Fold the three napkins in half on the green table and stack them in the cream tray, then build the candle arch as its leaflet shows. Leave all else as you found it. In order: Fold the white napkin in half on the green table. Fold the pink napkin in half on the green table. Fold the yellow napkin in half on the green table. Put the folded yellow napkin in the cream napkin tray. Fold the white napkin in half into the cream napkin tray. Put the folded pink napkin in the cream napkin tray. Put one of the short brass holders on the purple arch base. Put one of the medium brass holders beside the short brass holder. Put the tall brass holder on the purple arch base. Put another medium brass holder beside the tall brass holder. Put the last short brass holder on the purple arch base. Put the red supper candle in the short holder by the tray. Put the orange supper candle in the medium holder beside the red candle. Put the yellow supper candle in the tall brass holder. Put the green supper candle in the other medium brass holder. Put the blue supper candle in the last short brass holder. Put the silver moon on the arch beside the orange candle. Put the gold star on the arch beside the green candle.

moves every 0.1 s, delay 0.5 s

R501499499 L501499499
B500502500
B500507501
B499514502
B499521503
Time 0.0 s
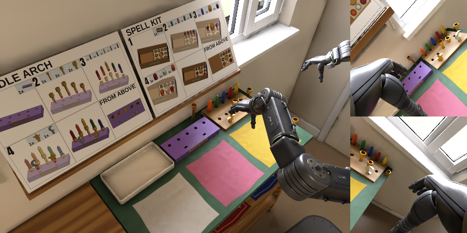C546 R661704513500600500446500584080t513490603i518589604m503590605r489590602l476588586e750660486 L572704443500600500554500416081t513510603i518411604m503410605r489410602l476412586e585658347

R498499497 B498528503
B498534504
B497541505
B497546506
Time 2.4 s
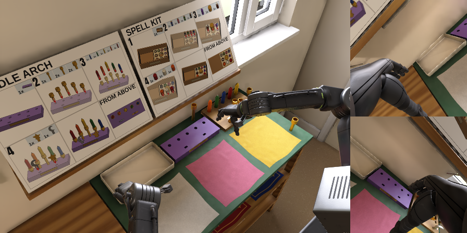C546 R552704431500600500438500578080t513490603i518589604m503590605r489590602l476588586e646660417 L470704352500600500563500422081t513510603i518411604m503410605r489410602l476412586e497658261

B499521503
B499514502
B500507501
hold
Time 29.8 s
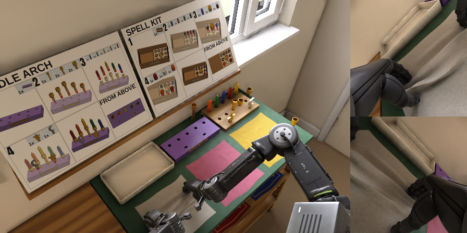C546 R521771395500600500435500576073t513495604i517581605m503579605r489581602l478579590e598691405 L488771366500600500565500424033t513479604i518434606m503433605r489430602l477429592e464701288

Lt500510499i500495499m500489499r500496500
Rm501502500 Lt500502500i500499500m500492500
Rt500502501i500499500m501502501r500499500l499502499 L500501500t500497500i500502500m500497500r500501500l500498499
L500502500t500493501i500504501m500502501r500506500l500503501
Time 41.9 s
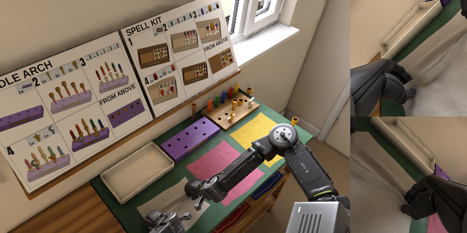C546 R521771395499600501435499576004t513532604i517551605m503549605r489545602l477546592e598692405 L488771366499600501565501424011t513468603i518447604m504442604r489447603l477445592e464702287

Lt500512501m500498501
Lt500507501i500498501m500500501r500502500
R501503499 Lt500497500i500501500m500501500r500506500l500506500
Lt501488498i500505499m500502499
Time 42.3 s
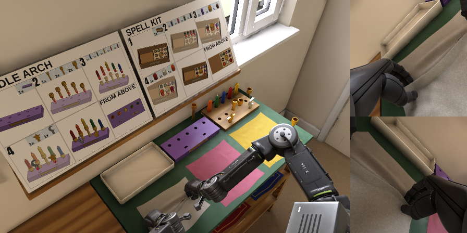C546 R521771395499600501435499576004t513532604i517551605m503549605r489545602l477546592e598692405 L488771366499600501565501424019t513474604i518443605m504442605r489441603l477439592e464702287

Lt501480494i500509497m500504498
L500501500t502479493i500510497m500505498
R501502499 Lt503477490i500512496m500507498r500502500l500502500
L500500500t501488495i500508498m500506499r500502500l500502500
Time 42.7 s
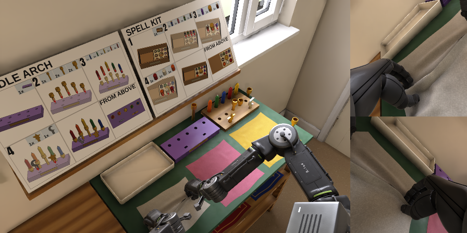C546 R521771395499600501435499576004t513532604i517551605m503549605r489545602l477546592e598692405 L488771366499600501565501424026t513480604i517442605m503441605r489441603l477439592e464702287

L500501499t501494498i499506499r500503500l500503500
Lt500499500i499504499m500501501r500503500l500503500
Lt500502502i499503500m500500502r500504500l500503500
L500502500t500504503i500501501m500499502l500503500
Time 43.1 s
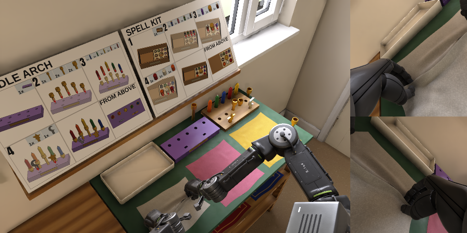C546 R521771395499600501435499576004t513532604i517550605m503548605r489545602l477546592e598692405 L488771366500600500565501424000t514461599i518451603m503447603r489446603l477445592e464702287

R501503499 Lt500506503r500503499
L500502499l500502500
Lt499504501i500499500r500501500l500501500
Lt499505502i500497501m500498501r500497500l500497500
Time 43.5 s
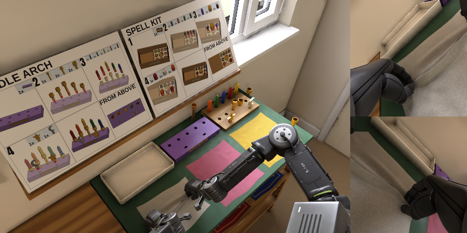C546 R521771395499600501435499576005t513532604i517551605m503549605r489545602l477546592e598692405 L488771366500600501565501424000t514461599i517451604m503450603r489450603l477448592e464702287

R501502499 Lt499508502i500495501m500497501r500494500l500494500
Lt499506502i500497501m500498501r500496500l500496500
Rt500497501m500500501r500501500l500501500 Lt499507502i500497501
Ri500501501m500501501r500505500l500506500 L500502499t499505502m500499501r500501500l500502500
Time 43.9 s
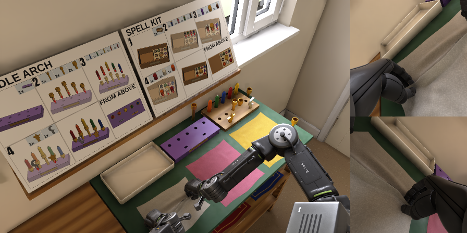C546 R521771395499600501435499576004t513532604i517551605m503549605r489545602l477546592e598692405 L488771366499600501565501424003t513467602i517452604m504450604r489453602l476451592e464702287

R501503499i500500501l500505500 Lt500499500i500500501m500500501r500505500l500505500
Rt500496501i500499500m500501500 Lt501489496i500506498m500503499r500505500l501505500
R501503499i501499500 L500502499t502481492i500510496m500506498r500505500l501504500
Rt499498501m500499500r500498500l500499500 Lt502484493
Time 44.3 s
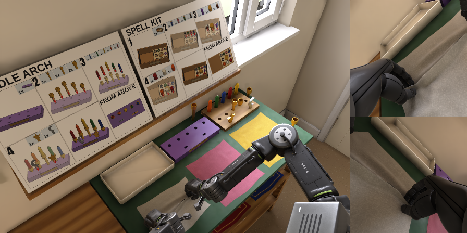C546 R521771395499600501435499576005t513532604i517551605m503549605r489545602l477546592e598692405 L488771366500600501565501424006t513468603i517451604m504449605r489448602l476446592e464702287

R502502499t500503499i500498500r500495500l500495500 Lt503478488i499514494m500506497l500502500
Rt501513496i499493498m500497499 Lt503479488r500501500
Rt502522490i499488495m500494497r500496500l500496500 Lt503481489
Ri499488495 Lt503481489r500501500l500501499
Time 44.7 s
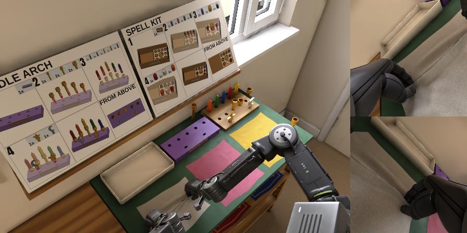C546 R521771395499600501435499576005t513531604i517550605m503549605r489550602l477551592e598692405 L488771366499600501565501424000t513463602i518452604m504451604r489453602l477451592e464702287

Rt504528482i499481491m501490495 Lt505472481i499520490m501508496
R501502499t506532477i499478489m501488494 Lt505471480i499521490m501509496
Rl500499500 Lr500501500
Rt505532477r500499500 L500502499
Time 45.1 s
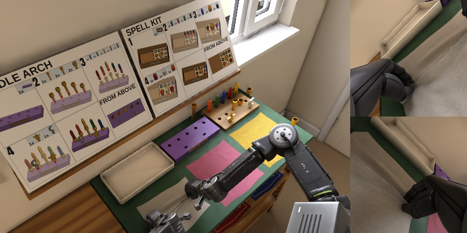C546 R521771395499600501435499576000t513537603i517550605m503548605r489545603l477547592e599692405 L488771366500600501565501424000t513461601i518451604m503453604r489455602l477453592e464702287

Ri498477489 Li499522490m500509496l500501500
Rt505532477i498477489m501487494 Lt506471479r500501500
Rl500499500
Rr500499500 Lt505471479i498522489m501510495r500501500
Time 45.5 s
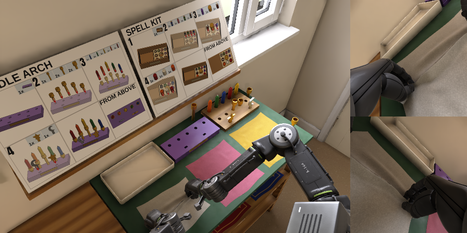C546 R521771395499600501435499576000t514538602i519549605m504548605r489544603l477546592e599692405 L488771366500600501565501424000t513460601i517451604m504454604r489456602l477454591e464702287

Rt506533477 Ll500501500
L501503500
hold
hold
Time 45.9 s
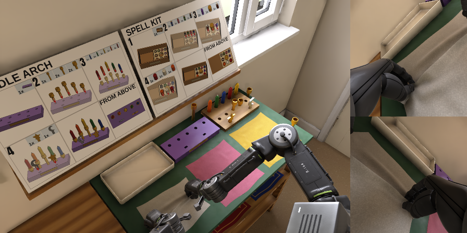C546 R521771395499600501435499576000t513538602i517549605m503548605r489543603l477545592e598692405 L487771366500600501565501424000t513460601i519452605m503454604r489457602l477455591e464702287

R502498500 L501498500
R502493500 L501493500
R501488500 L501488500
R501484499 L501484499
R501482499 L501482498
R501482499 L500482499
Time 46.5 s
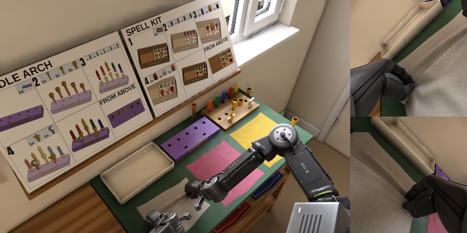C546 R521771395499600501435499576000t513538602i517549605m503548605r489543603l477544592e599692405 L488771366499600501565501424000t513460601i518452605m505454604r489457602l477456591e464702287

R501482500 L500481500
R501480500 L500480500
R501479500e503486499 L500479499e501486498
R501479499e503485498 L500478499e500480501
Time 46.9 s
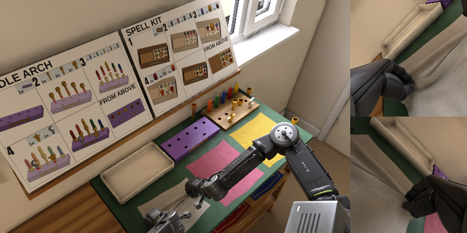C546 R521768395500600500435499576000t513538602i517549605m504548605r489543603l477544592e599690405 L488768366500600500565501424000t513459601i518452605m505454604r489457602l477456591e464700287

R501478499 L501478499499500500500e502476502
R501479499 L501479499e502477501
R501479500499500499500 L501479500
R501479500 L500479500
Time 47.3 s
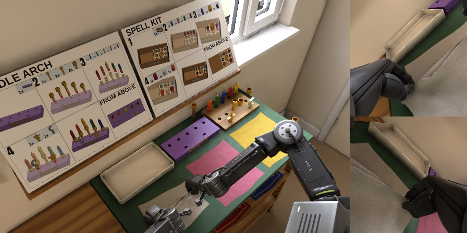C546 R521761395499600500435499576000t513538602i517549605m504548605r489543603l477544592e602686405 L487761366500600501565501424000t513459601i518452605m505454604r489457602l477456591e464696286

R501480500 L500480499e501487498
R501481499 L500480499e502485499
R501482499 L501482499e503482500
R501483499 L501483499e503483499
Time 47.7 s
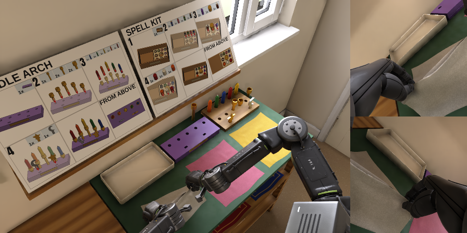C546 R522755395499600501435499576000t513538602i517549605m504548605r489542603l477544592e602682405 L487755366500600500565500424000t513459601i518452605m505454604r489457602l477456591e464690286

R501483500 L501484499e503487500
R501485500 L501485500e502490499
L501489500
hold
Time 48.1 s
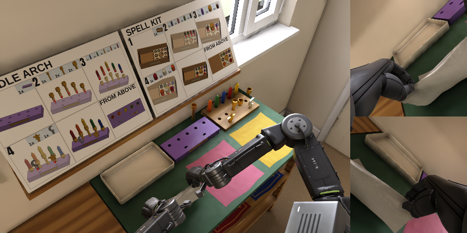C546 R522747395500600500435500576000t513538602i517549605m504548605r489542603l477544592e604678404 L487747366500600500565500424000t513459601i518452605m505454604r489457602l477456591e464684285

R501498499
hold
hold
hold
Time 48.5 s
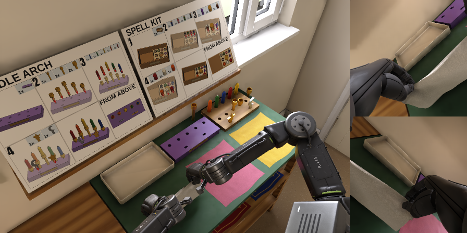C546 R522743395500600500435500576000t513538602i517549605m504548605r489542603l477544592e605676403 L487743366500600500565500424000t513459601i518452605m505454604r489457602l477456591e465680284

hold
hold
hold
hold
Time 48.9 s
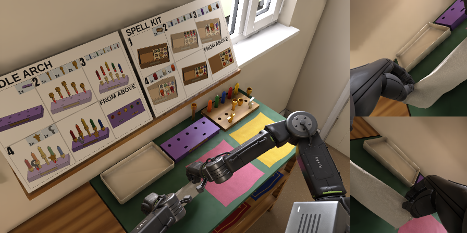C546 R522741395500600500435500576000t513538602i517549605m504548605r489542603l477544592e606675403 L487741366500600500565500424000t513459601i518452605m505454604r489457602l477456591e465679284

hold
hold
hold
hold
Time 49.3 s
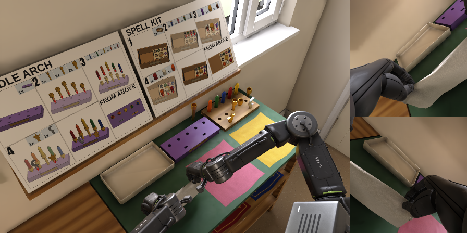C546 R522741395500600500435500576000t513538602i517549605m504548605r489542603l477544592e606675403 L487741366500600500565500424000t513459601i518452605m505454604r489457602l477456591e465679284

hold
hold
R499503501 L499503500
R498507503 L497507502
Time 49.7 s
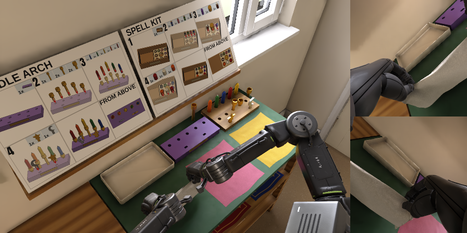C546 R522741395500600500435500576000t513538602i517549605m504548605r489542603l477544592e606675403 L487741366500600500565500424000t513459601i518452605m505454604r489457602l477456591e465679284

R496510504 L496510503
R496511504 L496511504
R496511505 L496511505
R496511505 L495511505
R495511506 L495511505500500499500
R495512506 L494512506
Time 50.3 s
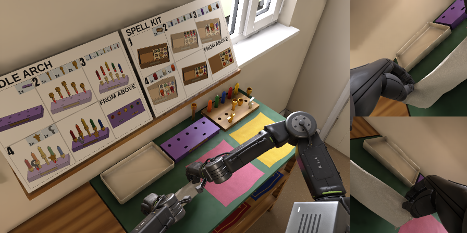C546 R521743396500600500435501576000t513538602i517549605m504548605r489542603l477544592e605676404 L487743367500600500565500424000t513459601i518452605m505454604r489457602l477456591e465681285

R494512507500499500500 L494513507499500499500
R494512508499499499500 L493513507499500499500
R493512509498500499500e491504499 L493512508498500498500
R492513509498500498500e489506499 L493513508
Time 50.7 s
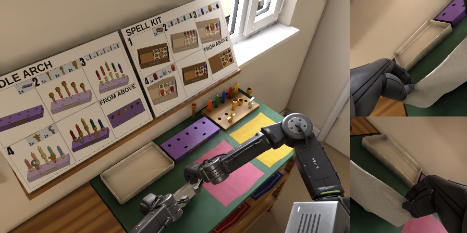C546 R520747398500600500435501576000t513538602i517549605m504548605r489542603l477544592e604678404 L485747368500600499565500424000t513459601i518452605m505454604r489457602l477456591e465682286

R492512509498500498500e489507499 L492513509498500498500
R492513509498500498500e489509499 L492513510498500498500
R492513509498500498500 L492513510498500498500
R492513510498500499500 L492512510498500498500
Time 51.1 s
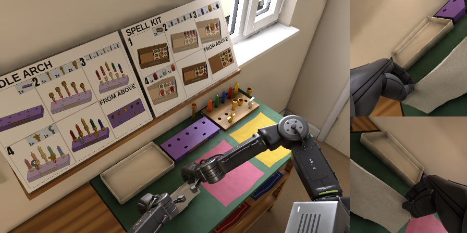C546 R517751400501600499435502576000t513538602i517549605m504548605r489542603l477544592e602681404 L483751371501600498565498424000t513459601i518452605m505454604r489457602l477456591e465685288

R492512510498500499500 L492512509
R492512509498500499500 L492512509498500498500
R492512509498500498500 L492512509
R493512509498500498500 L492512509498500498500
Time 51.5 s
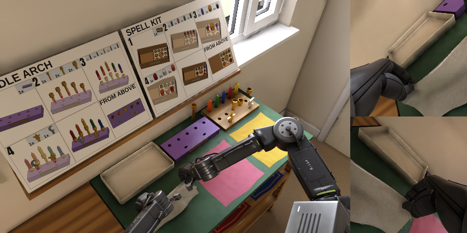C546 R514756404504600496435506576000t513538602i517549605m504548605r489542603l477544592e598683404 L480756374504600495565494424000t513459601i518452605m505454604r489457602l477456591e466687290

R493511509498500498500 L493511509498500499500
R493510509498500499500 L493510509498500499500i498523489e506504513
R493509508498500499500 L493510508498500499500
R493509508498500499500 L493509508498500498500
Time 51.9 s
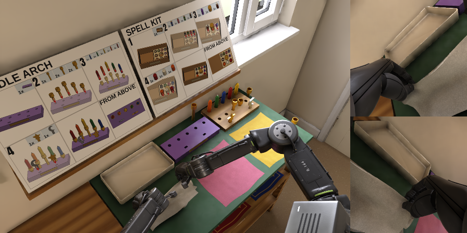C546 R512760407506600493435509575000t513538602i517549605m504548605r489542603l477544592e595686403 L477760377507600493565490424000t513459601i518452605m505454604r489457602l477456591e467690293

R493508508498500498500 L493508508t505471479r500501500
R493508508 L493508508499500498500
R493508507499500498500 L494508508499500499500
R494507506499500499500 L494507507498500499500i498523488
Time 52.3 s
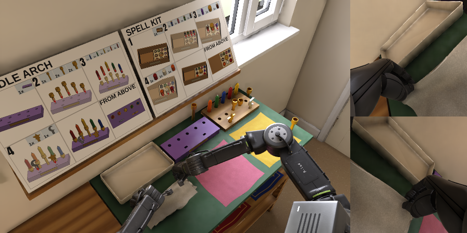C546 R509764410508599491435512575000t513538602i517549605m504548605r489542603l477544592e592689403 L475764380508599490565487425000t513459601i518452605m505454604r489457602l477456591e468693296

R496505505
R499502502
L500500500
hold
